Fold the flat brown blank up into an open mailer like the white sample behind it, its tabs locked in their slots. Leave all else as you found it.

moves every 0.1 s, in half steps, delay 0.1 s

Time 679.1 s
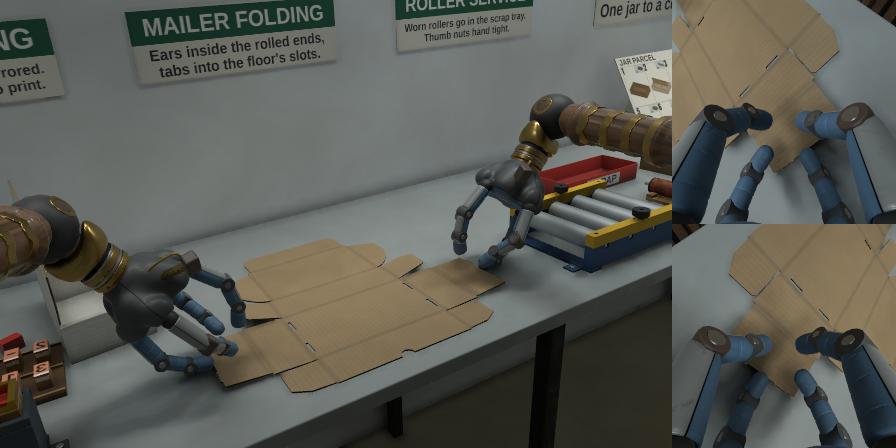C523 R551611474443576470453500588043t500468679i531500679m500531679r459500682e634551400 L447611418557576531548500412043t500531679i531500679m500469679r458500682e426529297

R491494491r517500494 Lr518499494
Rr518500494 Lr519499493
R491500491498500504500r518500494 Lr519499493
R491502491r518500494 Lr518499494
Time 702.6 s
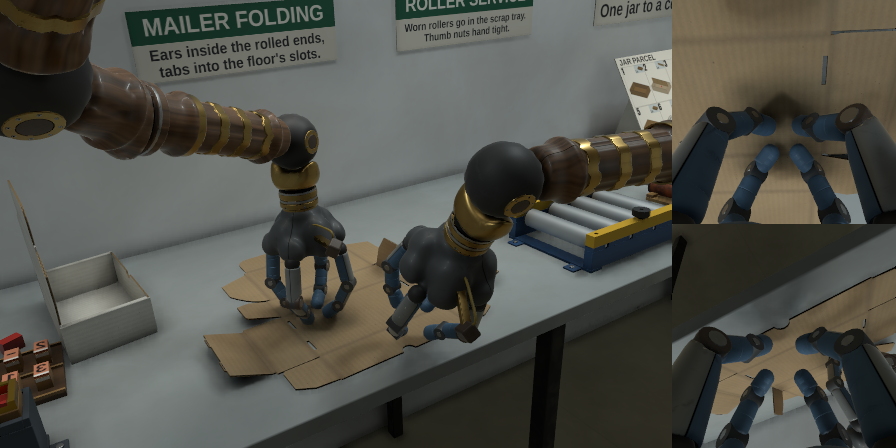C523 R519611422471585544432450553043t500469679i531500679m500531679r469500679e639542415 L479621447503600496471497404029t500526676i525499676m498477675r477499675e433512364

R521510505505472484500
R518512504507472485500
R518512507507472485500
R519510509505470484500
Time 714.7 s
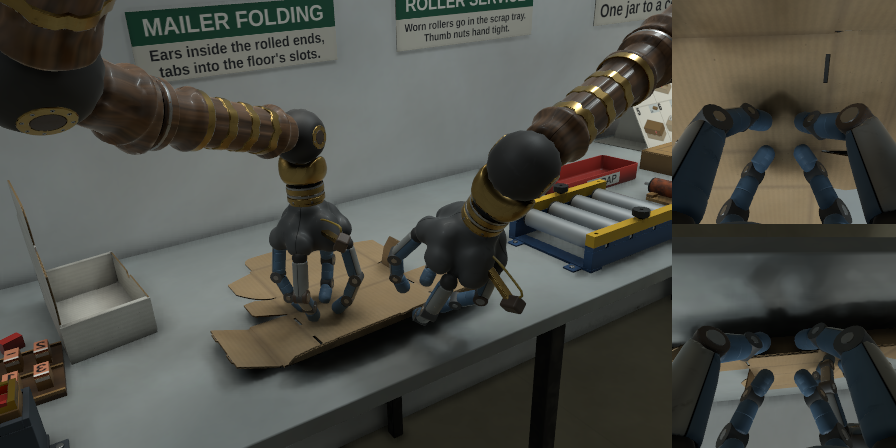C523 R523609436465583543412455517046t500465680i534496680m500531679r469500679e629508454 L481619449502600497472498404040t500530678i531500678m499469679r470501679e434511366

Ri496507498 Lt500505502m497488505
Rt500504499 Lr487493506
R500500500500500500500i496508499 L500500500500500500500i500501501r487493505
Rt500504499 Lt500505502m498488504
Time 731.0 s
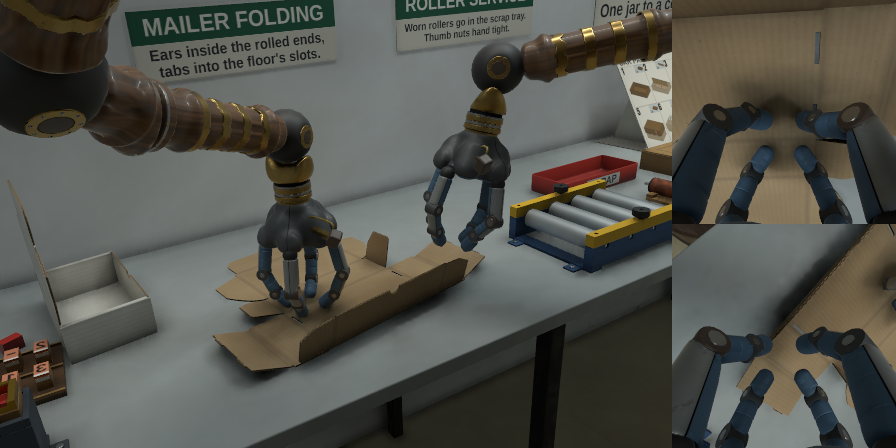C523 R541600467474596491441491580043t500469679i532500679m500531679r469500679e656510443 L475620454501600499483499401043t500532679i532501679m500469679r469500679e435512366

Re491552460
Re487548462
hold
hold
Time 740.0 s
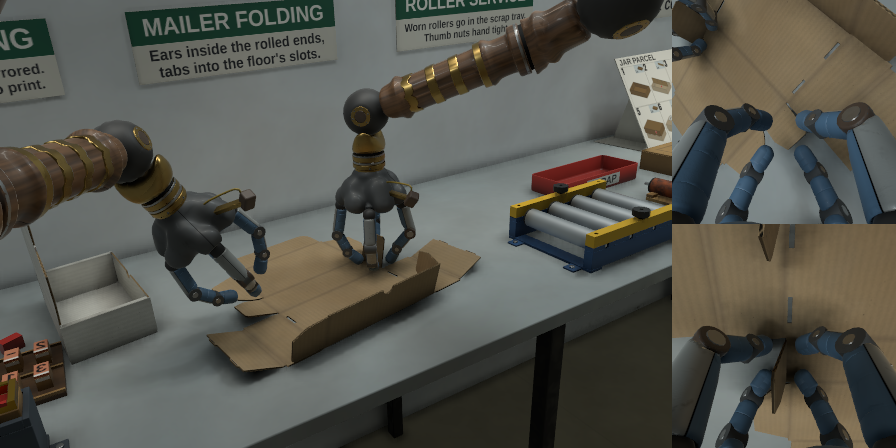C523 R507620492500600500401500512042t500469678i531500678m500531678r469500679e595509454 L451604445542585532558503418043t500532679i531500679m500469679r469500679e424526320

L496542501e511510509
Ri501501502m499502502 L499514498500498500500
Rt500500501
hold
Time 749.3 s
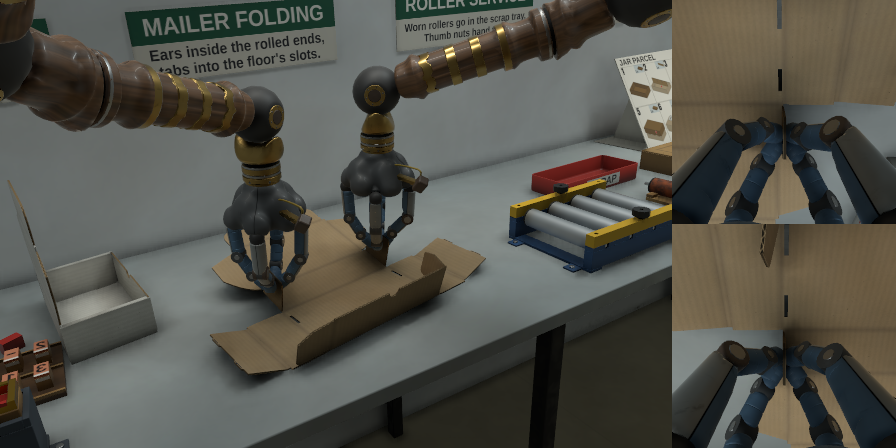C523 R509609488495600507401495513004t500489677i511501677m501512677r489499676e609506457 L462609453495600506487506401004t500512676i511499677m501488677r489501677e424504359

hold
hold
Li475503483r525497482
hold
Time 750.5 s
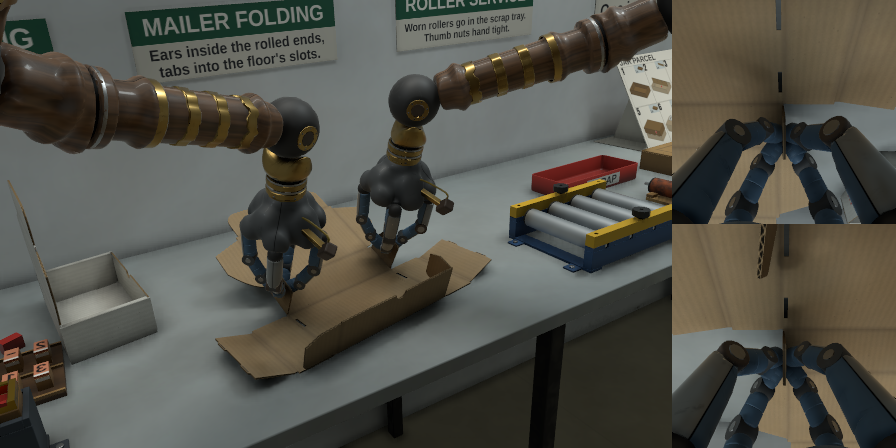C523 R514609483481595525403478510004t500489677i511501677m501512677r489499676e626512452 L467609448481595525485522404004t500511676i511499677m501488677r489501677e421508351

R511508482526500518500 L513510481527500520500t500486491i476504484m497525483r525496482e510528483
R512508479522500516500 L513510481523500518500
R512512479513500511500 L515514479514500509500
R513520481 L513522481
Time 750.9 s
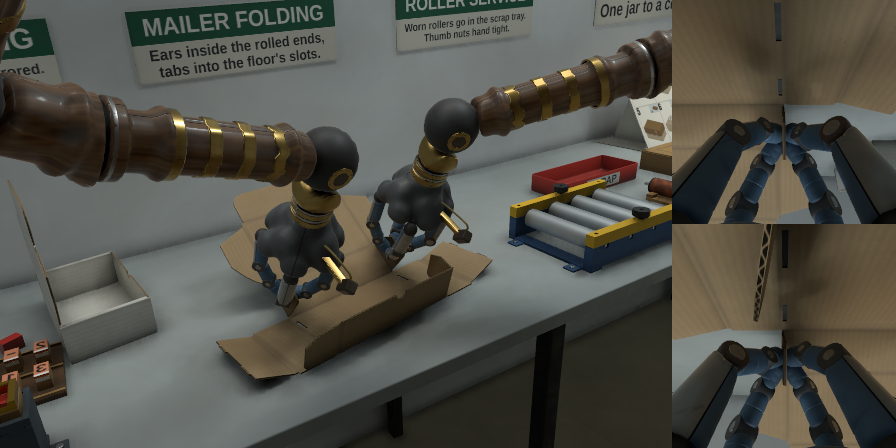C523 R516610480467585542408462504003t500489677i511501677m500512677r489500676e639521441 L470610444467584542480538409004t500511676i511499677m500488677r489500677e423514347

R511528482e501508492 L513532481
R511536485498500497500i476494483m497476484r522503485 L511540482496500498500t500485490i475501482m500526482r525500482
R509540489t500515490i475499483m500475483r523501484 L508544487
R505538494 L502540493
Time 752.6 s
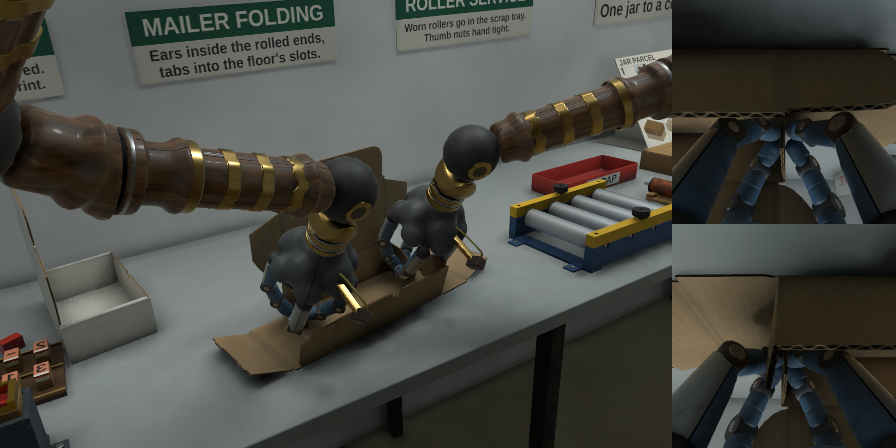C523 R519617476466584543408461504002t500489676i511502677m500511676r490498675e641524438 L473617440467585542481538409018t500519677i518499677m501481677r482501677e426518345

Ri475497482 Li509501501m500491501r491499501
Rr523503485 Li503501501
L500496497497500500500r500500501
L502484493491500494500t500502501
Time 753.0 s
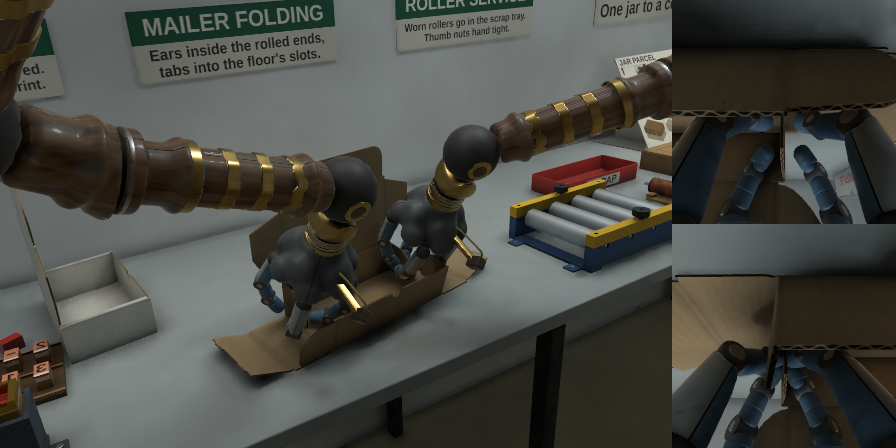C523 R519617476466584543408461504002t500489676i511502677m500511676r490498675e641524438 L473617440467585542481537409039t500529679i530500678m501470678r470500678e426518345

L506472491485500489500t500502500m499499500r499500500e485474511
L507466490483500487500t500501500e482470513
L509462489482498486500t500502500i502500500m500497500r498500500
L507454482487492479500t500503500i503500500r497500500
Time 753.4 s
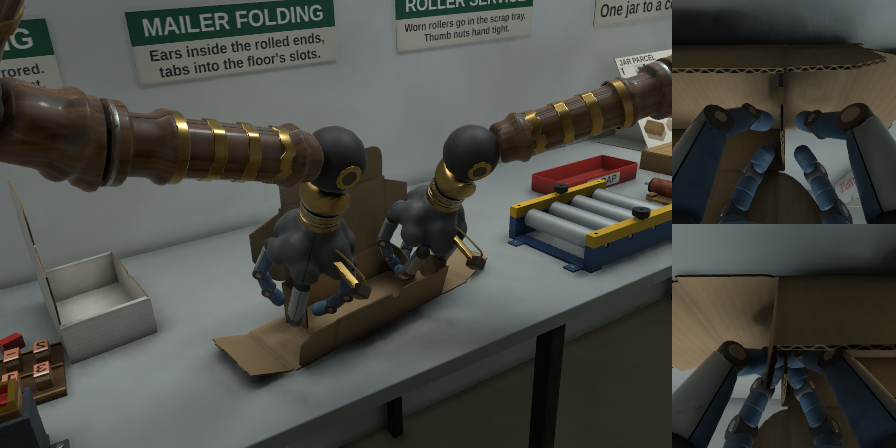C523 R519617476466584543408461504002t500489676i511502677m500511676r490498675e641524438 L475611438474591533483529406042t500531679i531500679m500469679r469500679e423513347

L506446478496486474500i503500500m500497500
R502512499i474497482 L498450474500482473500t500504500i504500500m500496500r496500500
Rr522503485 L494460475502480472500t500502500
L488474477502480472500t500504500i505500500m500495500r495500500e477502435
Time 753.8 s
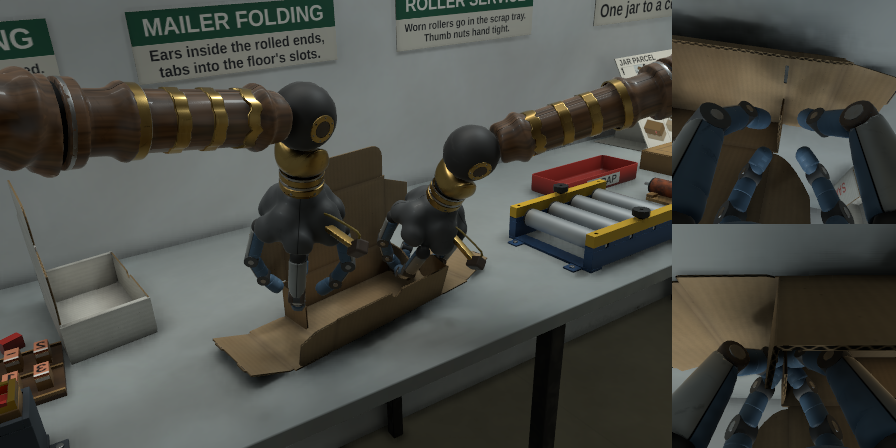C523 R519617476466584543408461504002t500489676i511502677m500511676r490499675e641524438 L476600433489595528500528404050t500535679i534500679m500465678r465500679e417511338

L481484477502482472500i503500500m500497500r497500500
L479486478504482472500t500505500i505500500m500495500r495500500
L479488478504482472500t500502500i503500500m500498500r497500500
L481488477502482472500t500505500i506500500m500495500r495500500
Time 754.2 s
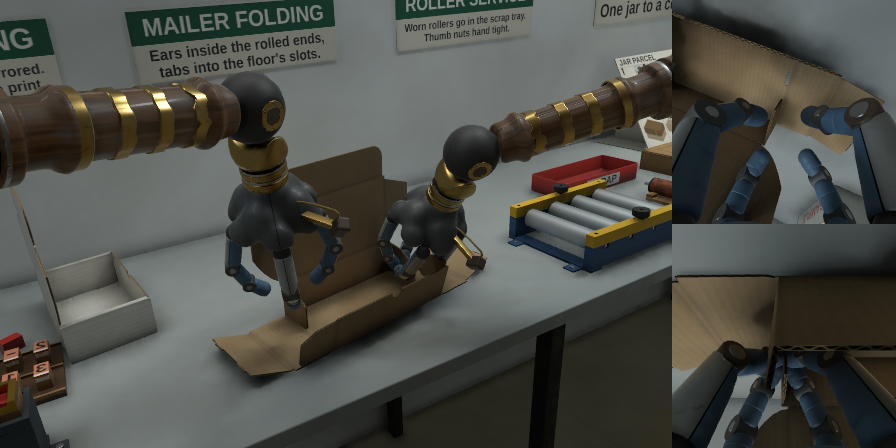C523 R519617476466584543408461504002t500489676i511502677m500511676r490499675e641524438 L473597428506595531520529406060t500540679i539500679m500460678r460500679e414512322

L479488478499482471500t500503500i503500500m500497500r497500500
L479488478499482471500t500506500i506500500m500494500r494500500
L480488480499482471500t500502500i502500500m500497500r497500500
L481490481500484473500t500505500i506500500m500494500r494500500
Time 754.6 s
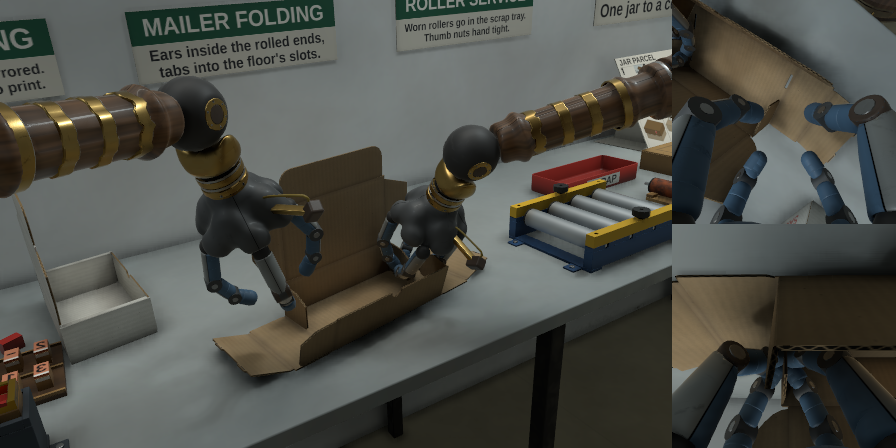C523 R519617476466584543408461504002t500489676i511502677m500511676r490498675e641524438 L469594423522592533539523411070t500545679i545500679m500456679r455500679e413514306

L483490483498486474500t500502500i503500500m500497500r497500500e500502456
L488492487499490478500t500506500i506500500m500494500r494500500e501500467
L489496491502494486500t500503500i502500500m500498500r498500500e502502476
L492498493503496488500t500506500i506500500m500494500r494500500
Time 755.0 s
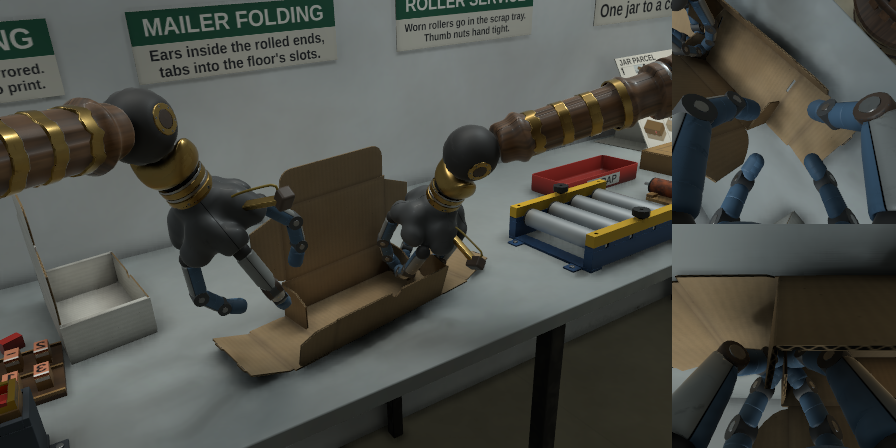C523 R519617476466584543408461504002t500489676i511502677m500511676r490498675e641524438 L466592420534587536551515415080t500550679i550500679m500450679r450500679e414515296

L494496495503498488500t500502500i503500500m500497500r498500500
L495496496503498488500t500506500i507500500m500493500r494500500
L492498496502496486500t500502500i503500500m500498500r498500500
L492498496502496486500t500506500i506500500m500494500r493500500
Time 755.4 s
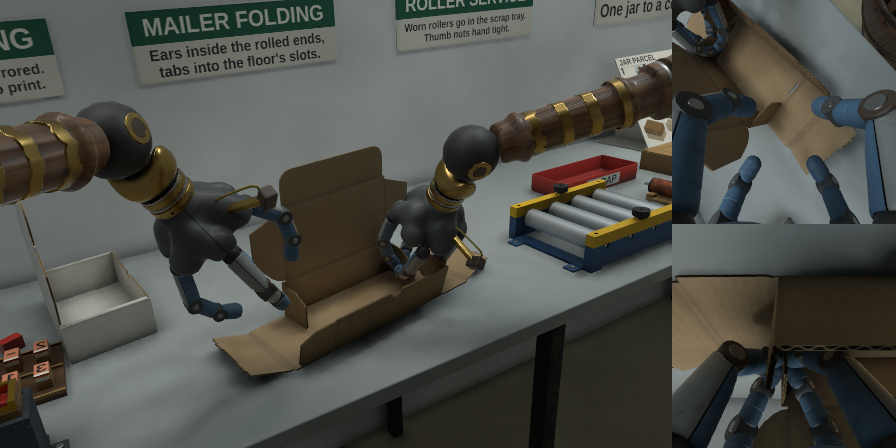C523 R519617476466584543408461504002t500489676i511502677m500511676r490498675e641524438 L464591419542582540554513417091t500555679i555500679m500445679r445500679e415516291

L492496496503498488500t500502500i502500500m500498500r497500500
L494496495502498489500t500506500i506500500m500493500r493500500
L494498495501498487500t500502500i502500500m500498500r498500500
Rt500516489i474496481m500474482r522504485 L495498496502498486500t500506500i507500500m500493500r494500500
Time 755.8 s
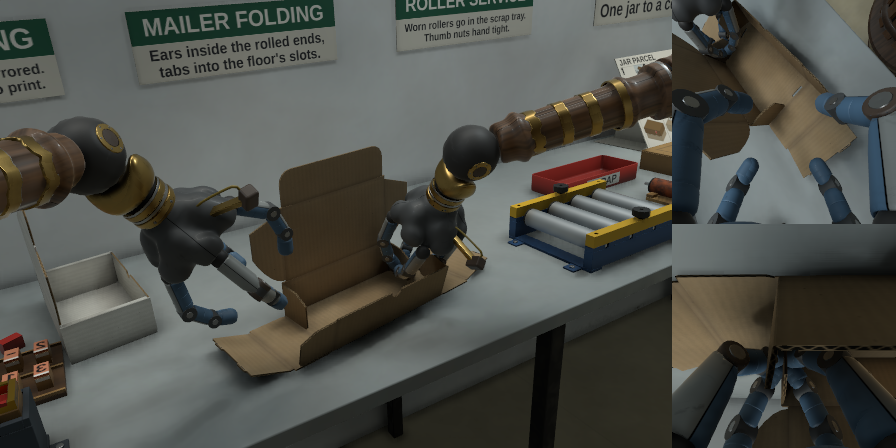C523 R519617476466584543408461504002t500489676i511502677m500511676r490498675e641524438 L462590418548577542557509418101t500560679i560500679m500440679r440500679e417518287

L495498496503496488500t500502500i503500500m500498500r498500500
L494498495502496489500t500507500i507500500m500493500r493500500
L494498495501498487500t500502500i502500500m500498500r497500500
L493498498502498486500t500507500i507500500m500493500r493500500e509508496
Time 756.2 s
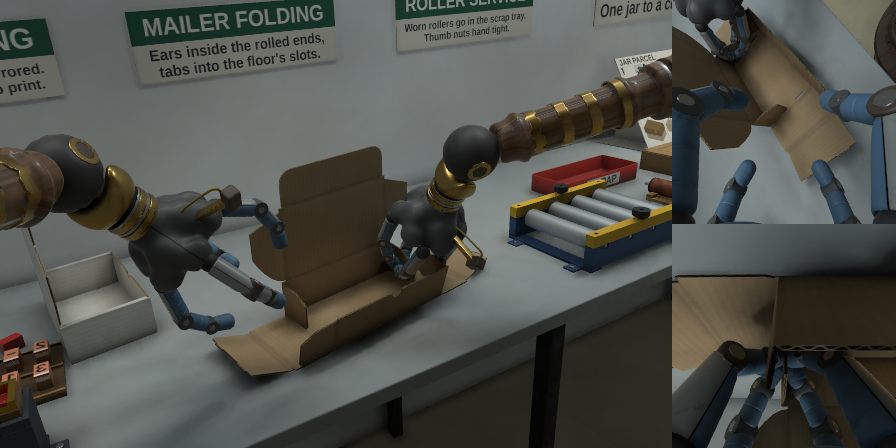C523 R519617476466584544408461504002t500489676i511502677m500511676r490499675e641524438 L461590417555571545560504420112t500566679i566500679m500435679r435500679e420520284

L493498498503498488500t500502500i503500500m500497500r497500500
L495498496501498492500t500507500i507500500m500493500r493500500
L499498498501498494500t500502500i502500500m500497500r497500500
L502498503500500497500t500507500i507500500m500493500r493500500
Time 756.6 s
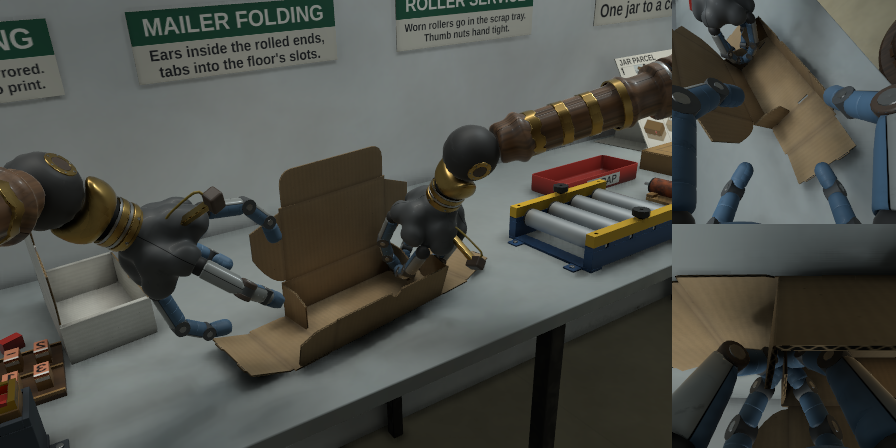C523 R519617476466584544408461504002t500489676i511502677m500511676r490499675e641524438 L459589417560565547561501421123t500572679i571500679m500429679r429500679e422522282

L504500505t500502500i503500500m500497500r497500500
L504502505t500506500i507500500m500493500r493500500
L504502505t500502500i503500500m500497500r497500500
L504500505t500507500i507500500m500493500r494500500
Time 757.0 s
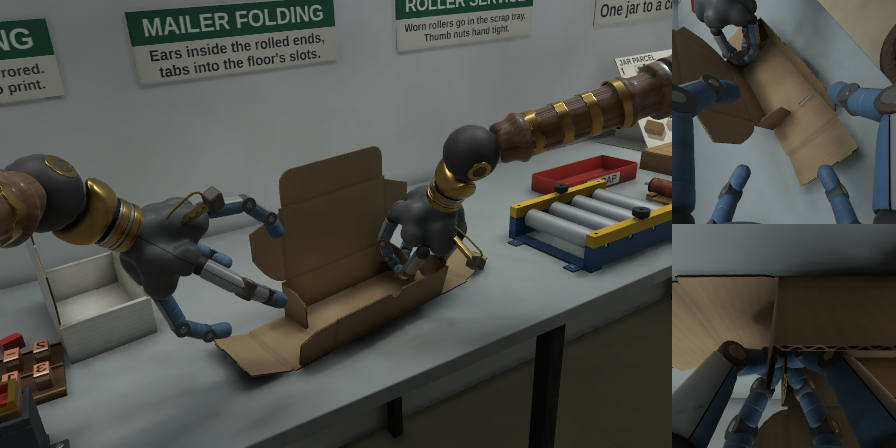C523 R519617476466584543408461504002t500489676i511502677m500511676r490499675e641524438 L460590418560565547561500421134t500577679i577500679m500423679r423500679e422523283

L502500503t500503500i503500500m500497500r498500500
L502500503t500507500i506500500m500494500r494500500
L504500505t500502500i502500500m500498500r497500500
L505502504t500506500i506500500m500494500r493500500
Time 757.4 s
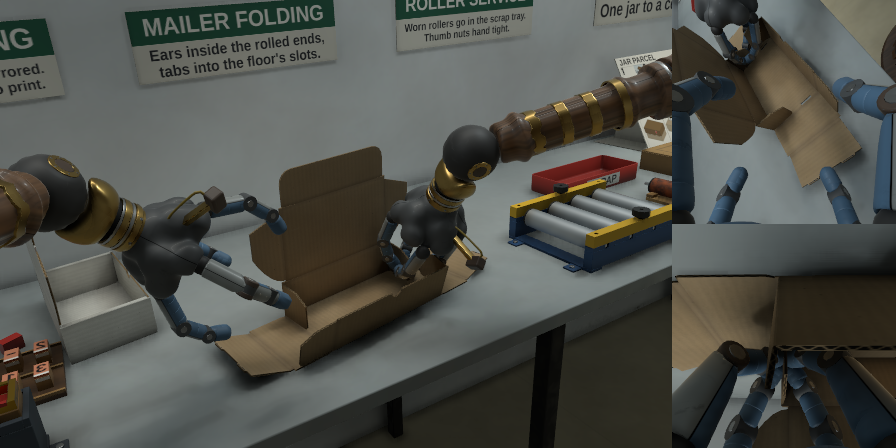C523 R519617476466584544408461504002t500489676i511502677m500511676r490499675e641524438 L460590419560565547561500421146t500583679i582500679m500418679r418500679e422523284

L505502504t500501500i502500500m500498500r498500500
L504500505t500506500i507500500m500494500r494500500
L504500505m500495500r495500500
hold
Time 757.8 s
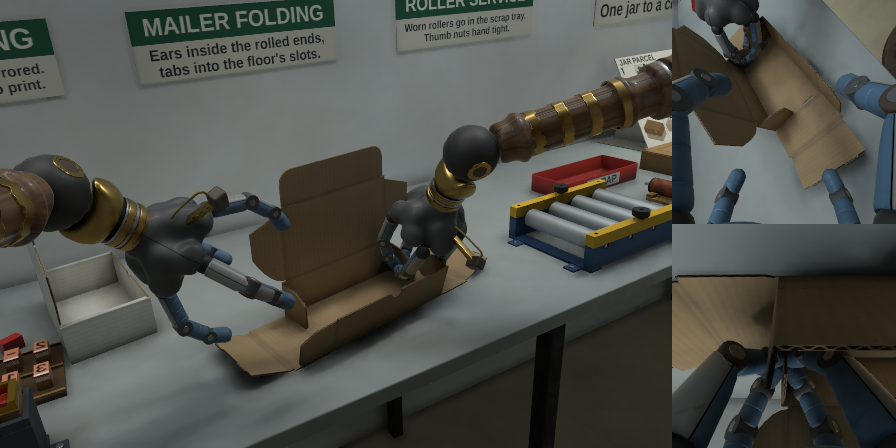C523 R519617476466584544408461504002t500489676i511502676m500511676r490499675e641524438 L460590420560565547561500421156t500588679i588500679m500413679r413500679e423524285

Ri474495481r522505485
Lm500499500
hold
L504500502t500502500i502500500m500498500r498500500
L522512513m500498500
L540524525
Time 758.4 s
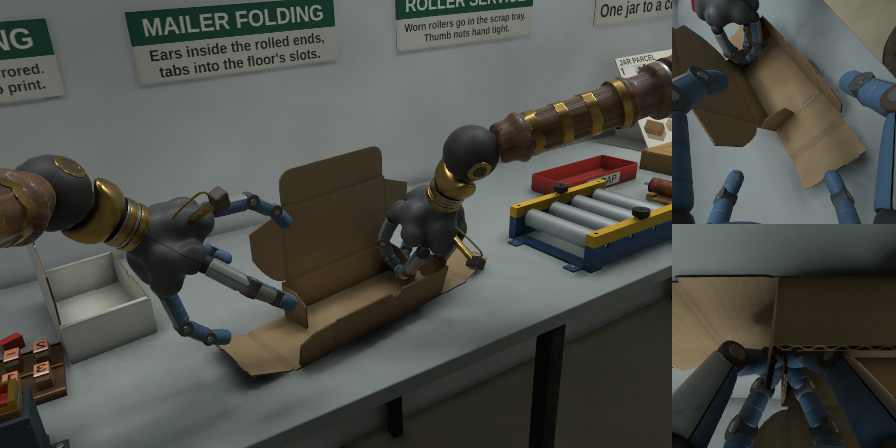C523 R519617476467584544408461504002t500489676i511502677m500511676r490499675e641524438 L461591421560565547561500421161t500591679i591500679m500410679r409500679e423524286

L550532535e514520539
L555534539e516522545
L557536538e519524546
L554538537e522524543
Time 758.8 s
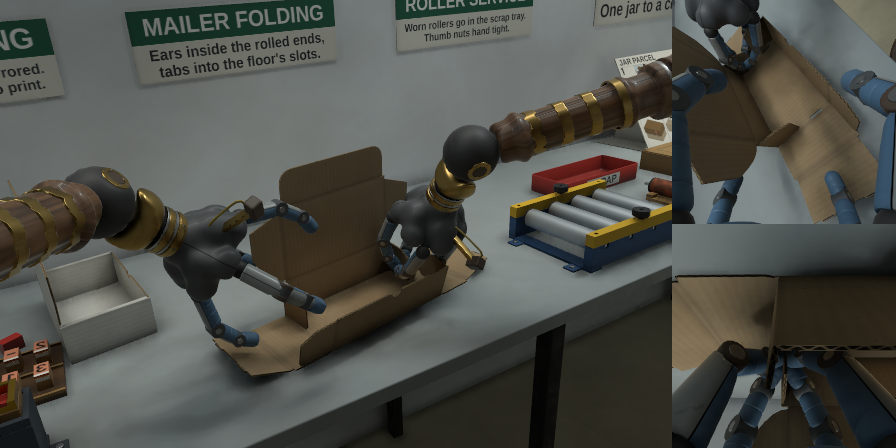C523 R519617476467584543408461504002t500489676i511502677m500511676r490499675e641524438 L470597428561565546561500421164t500592679i592500679m500408679r408500679e425528294

L535536524e521520532
L514534509t500498500i498500500m500502500r501500500e516516515
L503532500t500496500i497500500m500504500r501500500e513512508
L504534499t500491500i491500501m500510501r501499501e516514505
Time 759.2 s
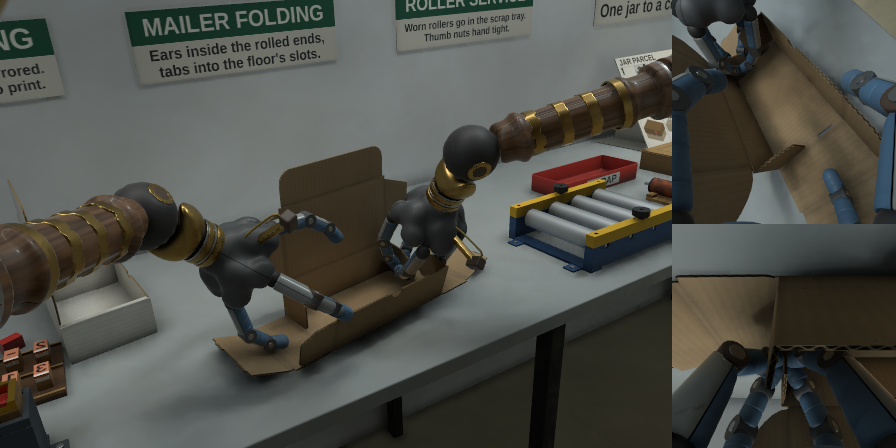C523 R519617476466584543408461504002t500489676i511502677m500511676r490499675e641524438 L477605434560565546561500421163t500591679i591500679m500409679r417501679e429532301

L507528500502500496500t500488500i485500501m500515501r503499501e518516504
L508522501t500503500i500500499m500500499r485499500e518516501
L508518504t500503500i502500500m500498500r501500500e518516501
L507514502t500501500i501500500m500499500r500499500e516514501
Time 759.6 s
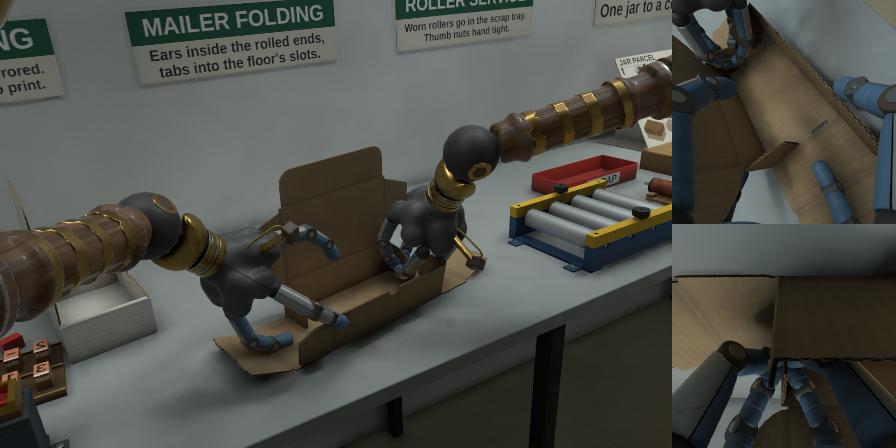C523 R519617476466584544408461504002t500489676i511502677m500511676r490499675e641524438 L477609434559567546561500421144t500584679i581500680m500419680r435500679e429532302

L507514502t500496500i497500501m500503501r498500501
L505512504t500494500i494500500m500505500r496500501
Li495500500m500504500
Li501500499m500499499r480499501
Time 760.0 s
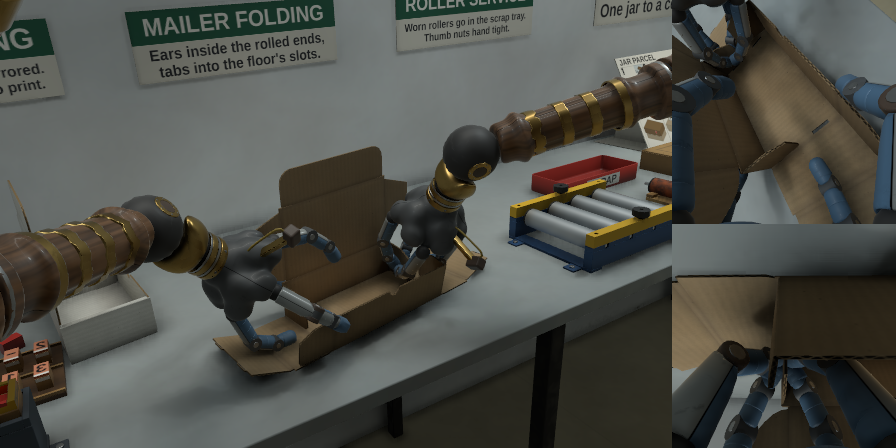C523 R519617476466584544408461504002t500489676i511502677m500511676r490499675e641524438 L477610434559567545561500421146t500585679i581500680m500419680r442501678e430533303

Ri473494481m501473481r522506486 Li498500499m500502499
L504510502t500494500m500503500r504499500
Lt500489500i490500500m500510500r511499499
L503510500t500485499i483500499m500517499r517498496
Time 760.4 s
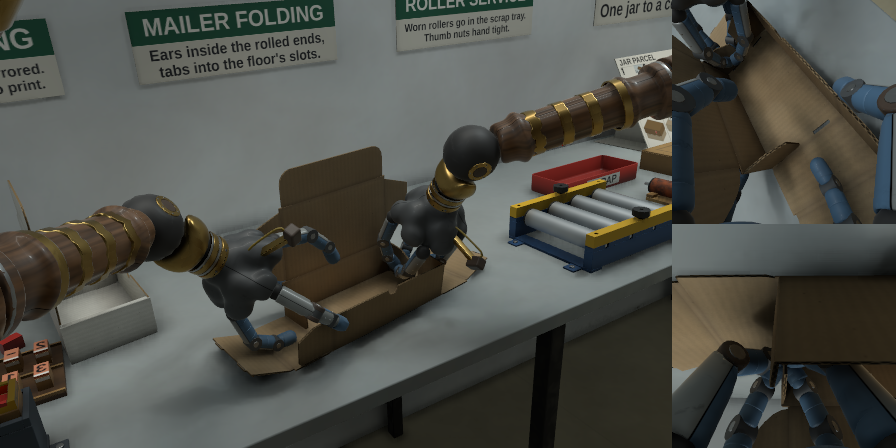C523 R519617476466584544408461504002t500489676i511502677m500511676r490499675e641524438 L477610435558567545561500421140t500581679i578500679m500422679r442502678e429533303

Lt500481498i475500497m500527497r521499494
L503502500t500490499i488500499m499518499r510499497
Lt500487499i494500499m499519498r506500500
Lt500490499i504500501m499514499r497500503
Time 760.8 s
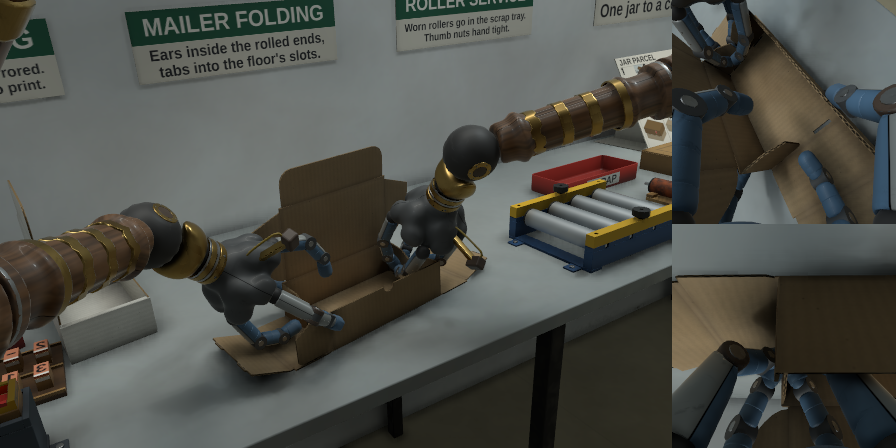C523 R519617476466584543408461504002t500489676i511502677m501511676r490499675e641524438 L477611435560565546561500421127t500573679i557500677m501426679r464500673e431534303

Lt500492500i507500501m499511500r494500504
Lt500495500i506500501m499507500r496500502
Lt500498500i499500500m500503500r501500499
Lt500501500i495500499m501500500r504500497
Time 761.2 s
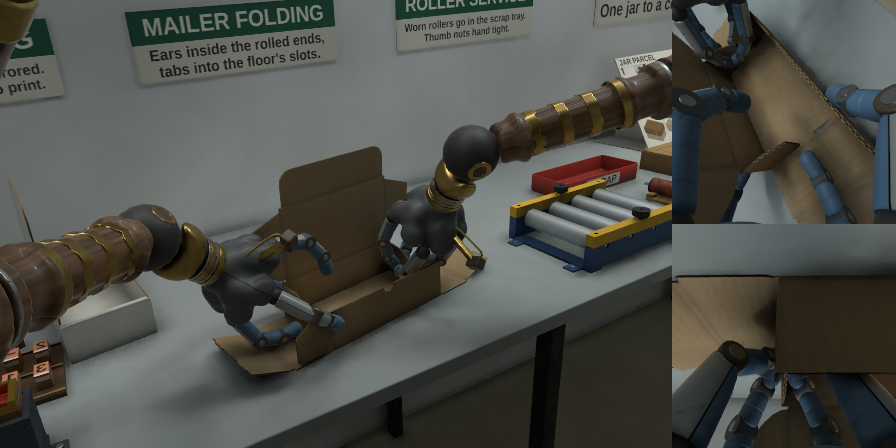C523 R519617476466584544408461504002t500489676i511502677m501511676r490499675e641524438 L477611435560565547561500421128t500573679i562500678m501426679r459500677e431534303

L500502500t500501500i496500499m500499500r502500498
Lt500502500i500500499m500499500r499500499
Li501500500
L502498499r499500500
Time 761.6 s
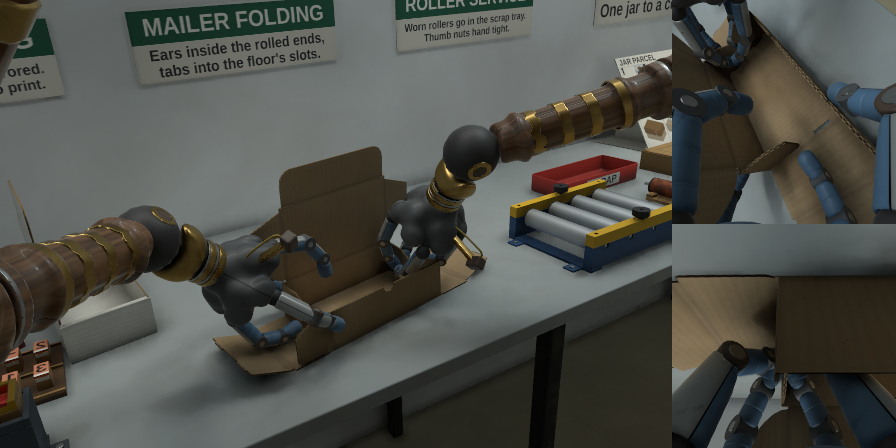C523 R519617476466584543408461504002t500489676i511502677m501511676r490499675e641524438 L477611435560565547561500421132t500576679i559500677m501424679r461500674e432534303

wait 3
Lt500499500
L500500500
hold
hold
R502506499
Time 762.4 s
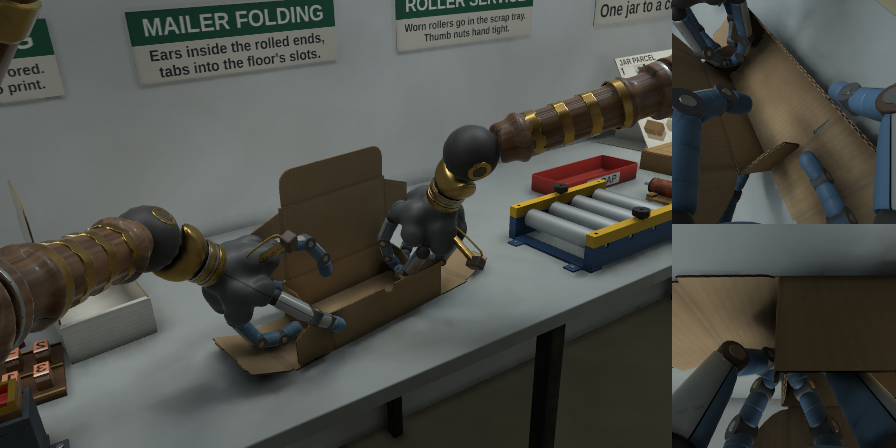C523 R519617476466584543408461504002t500489676i511502677m501511676r490499675e641524438 L477611435560565547561500421133t500576679i559500677m501424679r461500674e432534303

R502500499t500512492i479496486m500480487r516504490
R502500499t500504498i493498496m500493496r506502497 Lt500498500
Rt500499500i501500500m500501500r499500500
Rm500501500 L502498499
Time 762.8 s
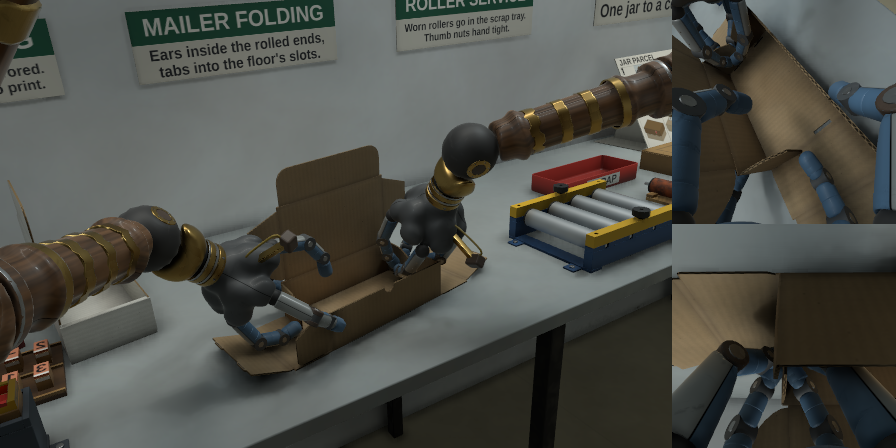C523 R519617476467584543408462504004t500488677i512502677m501512677r489498676e641524438 L477611435560565547561500421134t500576679i559500677m501423679r461500674e432534303

Rt500499499i501500499m500501499r499500499
Rt500498499i501500499m500501499r498500499
Rt500495500i507499500m500505500r494501500
Rt500488501i515498501m500512501r485501502 Lm500502500
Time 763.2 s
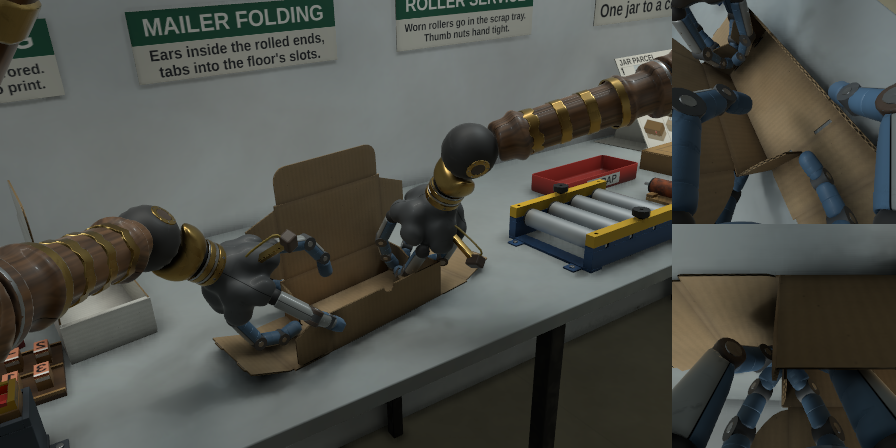C523 R519617476467584543408462504010t500485676i514502677m500515677r486498675e641524439 L477611435560565547561500421135t500576679i559500677m501422679r461500674e431534303

Rt500486502i515498502m500513502r484501503 Lt500497500m500504500
Rm500511502r489501503 Lm500505500
Lm500506500
Rt500497501
